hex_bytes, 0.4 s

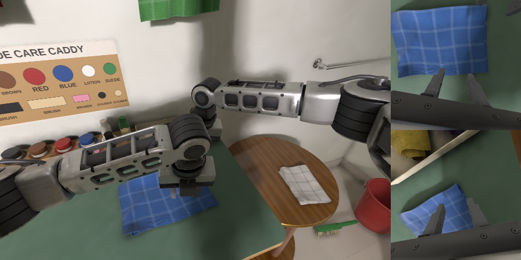R -1 403 418, -14 99 6, 99 14 9, 44. L -25 401 278, -7 98 17, 99 6 10, 44. Base. Head -10 37. Camera 1265, 0 60 80, 100 0 0

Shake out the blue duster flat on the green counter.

8577E193376F73258199C89BA0F93382867B59599D800800800800800
